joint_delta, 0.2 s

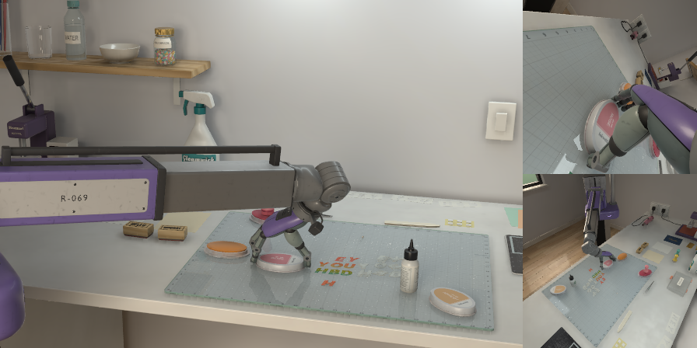R joints 5 84 242 35 -103 -144, 721 43 20, 22 20 -96, -71 71 -1, 93, tips 15 -10 121, 21 104 118, 4 104 123, -13 103 119, -28 100 99. Torso joints 654. Camera -149 -1307 709, 50 82 -30, 86 -52 1

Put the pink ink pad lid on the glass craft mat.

R500500500500500500499t500498499i500499501m500499500r500496500l500498501
